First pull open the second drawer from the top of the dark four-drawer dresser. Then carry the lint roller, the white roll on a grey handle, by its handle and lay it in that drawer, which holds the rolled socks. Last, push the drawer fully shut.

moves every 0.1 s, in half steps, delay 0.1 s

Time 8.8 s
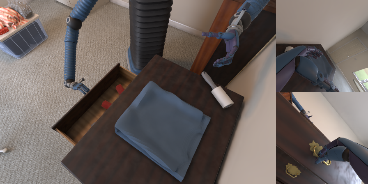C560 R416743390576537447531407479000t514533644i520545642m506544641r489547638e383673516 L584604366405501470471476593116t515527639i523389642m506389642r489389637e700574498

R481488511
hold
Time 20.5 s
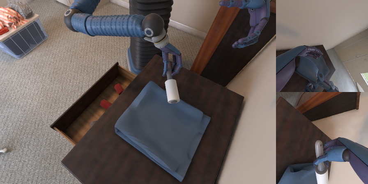C560 R538639360498586449593520531021t516527645i524560642m507564643r490558637e418618439 L582570355406512467465459584116t515527639i523389642m506389642r489388637e679522498

R391496500499502508500
R391498502499504508500
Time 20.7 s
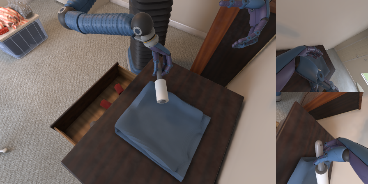C560 R526639360496586448593523530021t516527645i524560642m507564643r490558637e410618442 L582570355406512467465459584116t515527639i523389642m506389642r489388637e679522498

R391498502499504508500
R391496502497502509500
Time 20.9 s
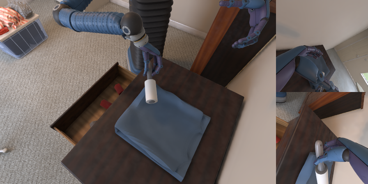C560 R517640360493585448593525528021t516527645i524560642m507564643r490558637e406617445 L582570355406512467465459584116t515527639i523389642m506389642r489388637e679522498

R391494500497502509500
R391496502500502510500e441480539
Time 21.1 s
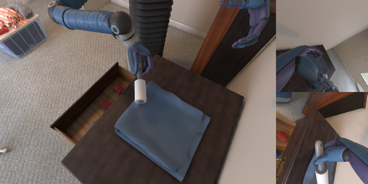C560 R502639360490584447592528528021t516527645i524560642m507564643r490558637e395615452 L582570355406512467465459584116t515527639i523389642m506389642r489388637e679522498

R391498502500504510500
R393496502497504509500
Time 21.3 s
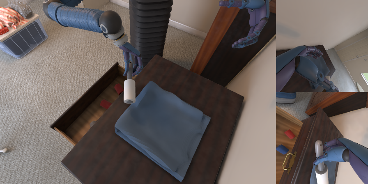C560 R490640360486584448591532527021t516527645i524560642m507564643r490558637e388613457 L581570355406512467465459584116t515527639i523389642m506389642r489388637e679522498

R393498502497502509500
R393504500498502510500
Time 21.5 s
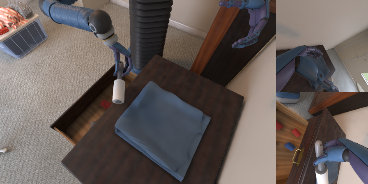C560 R481640360484583447591534526021t516527645i524560642m507564643r490558637e385612459 L581570355406512467465459584116t515527639i523389642m506389642r489388637e679522498

R394512498498504510500
R396522495497504509500
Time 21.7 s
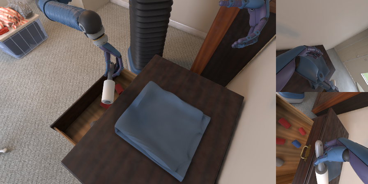C560 R469641360481582447589537525021t516527645i524560642m507564643r490558637e379611464 L581570355406512467465459584116t515527639i523389642m506389642r489388637e679522498

R400532495498502510500m499484492r500496499
R406544492498502510500
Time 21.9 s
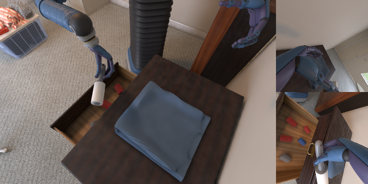C560 R455645359477581446588541523021t516527645i524560642m506564643r490558637e373610472 L581570355406512467465459584116t515527639i523389642m506389642r489388637e679522498

R413554489498504510500e478500528
R421566486498504510500
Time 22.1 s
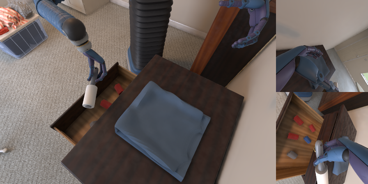C560 R445651357473580446587544522020t515527645i524560642m506564643r490558638e370610475 L581570355406512467465459584116t515527639i523389642m506389642r489388637e679522498

R431576484498504510500
R439584483498504510500
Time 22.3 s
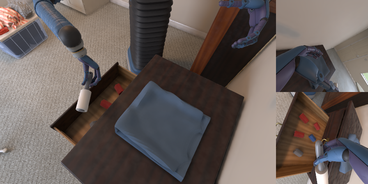C560 R439657356470579446586547521020t515527645i524560642m506564643r490558638e369610477 L581570355406512467465459584116t515527639i523389642m506389642r489388637e679522498

R447588482498502510500
R455592481497502509500
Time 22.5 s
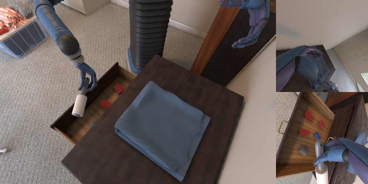C560 R433667354467577446584550520020t515527645i524560642m506564643r490558638e368612478 L581570355406512467465459584116t515527639i523389642m506389642r489388637e679522498

R461594480497502509500
R464596479497502509500
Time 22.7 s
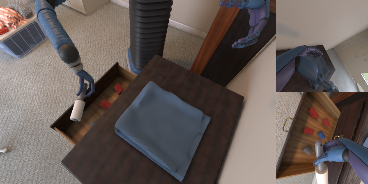C560 R427677351464576446583552519020t515527645i524560642m506564643r490558638e369615478 L581570355406512467465459584116t515527639i523389642m506389642r489388637e679522498

R468598478497502509500e522532485
R469598480497502509500
